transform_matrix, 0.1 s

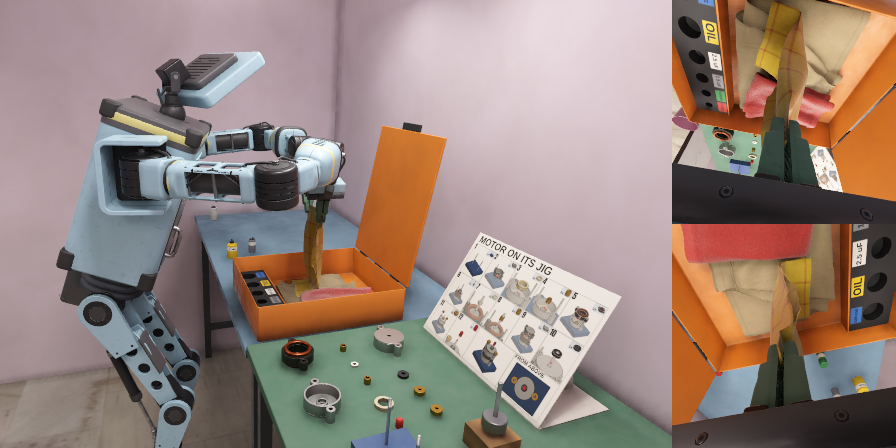R 497 -76 266, -5 23 -97, -98 -20 0, 3. L 475 28 268, 10 -46 -88, 98 20 1, 3. Base. Camera 291 -1415 642, 18 94 -28, 98 -17 5
right matrix: 0.196 -0.980 -0.045 0.497 -0.951 -0.201 0.234 -0.076 -0.238 -0.003 -0.971 0.266; gripper: 0.003
left matrix: -0.170 0.981 0.098 0.475 0.866 0.196 -0.459 0.028 -0.470 0.007 -0.883 0.268; gripper: 0.003
base: 0.000 0.000 0.000

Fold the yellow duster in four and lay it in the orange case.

right matrix: 0.196 -0.980 -0.043 0.510 -0.951 -0.200 0.234 -0.075 -0.238 -0.004 -0.971 0.256; gripper: 0.002
left matrix: -0.171 0.980 0.100 0.487 0.866 0.198 -0.459 0.030 -0.469 0.008 -0.883 0.259; gripper: 0.000
